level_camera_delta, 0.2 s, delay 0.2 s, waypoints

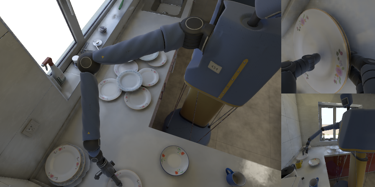R -169 1219 82, 40 80 -44, -54 60 60, 34, tips 0 -29 177, 15 27 178, -15 27 178. Base. Camera 1253, -2 86 51, 100 2 0

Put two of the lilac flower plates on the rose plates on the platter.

R499500501500499499496t500505500i500500500m500500500 B500500500
